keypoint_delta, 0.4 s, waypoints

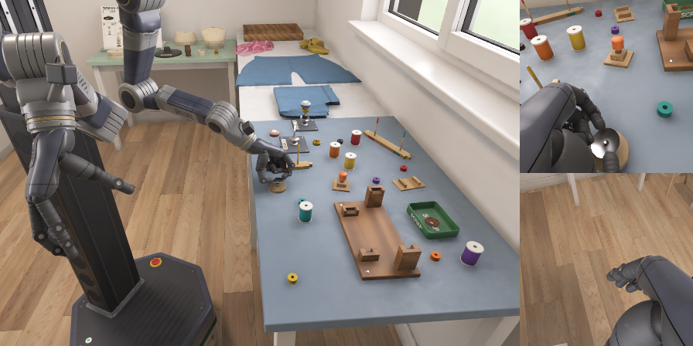R -238 336 372, 56 83 -3, -51 32 -80, 96, tips 15 -12 123, 21 106 124, 4 106 125, -13 107 122, -28 104 102. L 46 568 772, 21 88 -42, -90 0 -44, 16, tips 17 -25 106, 17 -68 107, 6 -44 71, -9 -40 63, -21 -39 57. Base. Camera 591, -1 57 82, 100 1 0

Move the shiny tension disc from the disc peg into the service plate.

R500500500 L497469505513499501503499501t500498499i500503499m500500496r499499497l500499497 B500500500
